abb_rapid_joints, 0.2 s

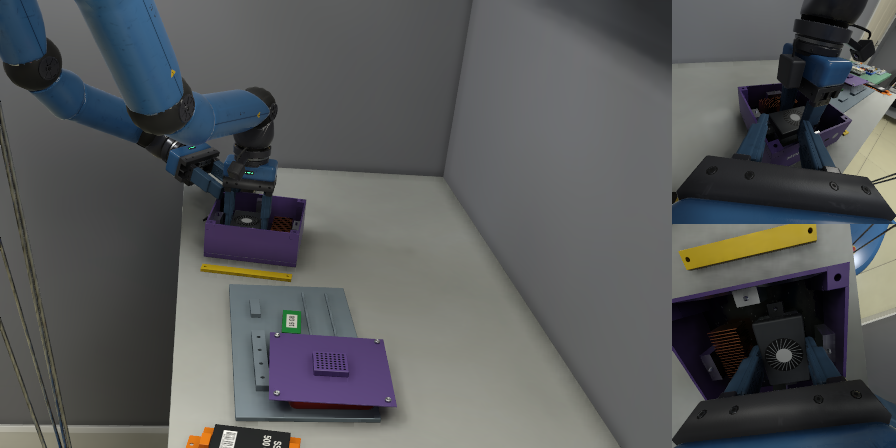R joints -28 26 56 0 -83 -21, 523 21 46, 0 0 -100, -75 66 0, 57. L joints 13 15 49 77 -81 65, 527 101 85, 26 -93 -26, -96 -27 -1, 44. Torso joints 842. Base. Camera -377 -1256 735, 61 69 -40, 78 -62 11
T_ROB_R: MoveAbsJ [-28.1,26.4,55.9,-0.1,-82.7,-20.6], vmax, fine, tool0;
T_ROB_R: g_MoveTo 56.7;
T_ROB_L: MoveAbsJ [13.4,15.2,48.9,77.3,-81.3,65.0], vmax, fine, tool0;
T_ROB_L: g_MoveTo 43.7;
Set_torso [841.9];
Set_base [0.0,0.0,0.0];

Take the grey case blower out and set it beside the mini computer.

T_ROB_R: MoveAbsJ [-28.2,26.3,57.2,-0.1,-83.9,-20.6], vmax, fine, tool0;
T_ROB_R: g_MoveTo 47.1;
T_ROB_L: MoveAbsJ [13.2,15.1,48.8,76.5,-80.8,65.1], vmax, fine, tool0;
T_ROB_L: g_MoveTo 44.1;
Set_base [0.0,-0.2,0.0];
